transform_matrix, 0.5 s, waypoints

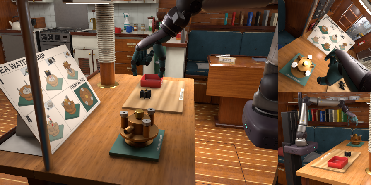R 506 279 229, 0 0 -100, 99 10 0, 43, tips 15 7 124, 15 87 126, 6 43 74, -10 40 66, -21 39 59. Base. Camera 342 964 432, 25 -90 -36, -96 -27 1
matrix: -0.105 0.995 0.001 0.506 0.995 0.105 -0.002 0.279 -0.003 0.001 -1.000 0.229; gripper: 0.043; thumb: 0.015 0.007 0.124; index: 0.015 0.087 0.126; middle: 0.006 0.043 0.074; ring: -0.010 0.040 0.066; little: -0.021 0.039 0.059
base: 0.000 0.000 0.000

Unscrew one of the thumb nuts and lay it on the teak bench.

matrix: 0.486 0.874 -0.004 0.492 0.874 -0.486 0.003 0.288 0.000 -0.005 -1.000 0.185; gripper: 0.029; thumb: 0.015 0.016 0.124; index: 0.015 0.074 0.125; middle: 0.007 0.043 0.074; little: -0.021 0.039 0.060
